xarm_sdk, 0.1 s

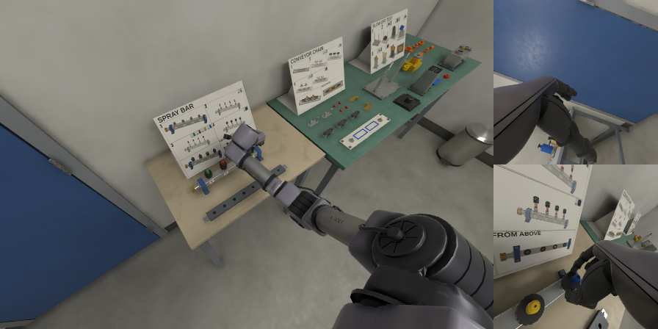R 530 -525 939, -1 0 -100, 26 -96 0, 19, tips 14 23 124, 22 69 126, 5 45 63, -12 43 56, -28 40 51. L 502 376 929, 42 55 -73, -89 9 -45, 96, tips 15 12 123, 26 -105 124, 5 -106 125, -16 -106 122, -40 -102 103. Base. Head -53 56. Camera 203 -57 1655, 34 -44 -83, -80 -60 0
right.set_servo_cartesian([530.3, -525.2, 939.4, 180.0, 0.6, 15.4])
right.set_gripper_position(164)
right.move_thumb(14.1, 23.4, 124.3)
right.move_index(22.5, 69.1, 125.6)
right.move_middle(5.0, 44.7, 62.9)
right.move_ring(-11.8, 43.0, 55.8)
right.move_little(-27.7, 40.0, 51.2)
left.set_servo_cartesian([502.3, 376.1, 929.2, -148.4, 31.6, -77.8])
left.set_gripper_position(850)
left.move_thumb(15.0, 12.0, 123.1)
left.move_index(25.9, -105.4, 124.4)
left.move_middle(5.0, -106.2, 125.3)
left.move_ring(-16.1, -106.3, 121.7)
left.move_little(-39.7, -102.0, 103.2)
base.move(0.0, 0.0, 0.0)
head.move(-52.9, 56.1)

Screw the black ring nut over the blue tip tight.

right.set_servo_cartesian([532.4, -526.6, 939.7, 180.0, 0.1, 40.7])
right.set_gripper_position(166)
right.move_thumb(14.0, 23.6, 124.3)
right.move_index(22.3, 68.5, 125.1)
right.move_middle(5.0, 44.2, 67.4)
right.move_ring(-11.8, 41.5, 59.8)
right.move_little(-27.7, 39.0, 54.2)
left.set_servo_cartesian([502.8, 375.9, 929.4, -148.3, 31.6, -77.7])
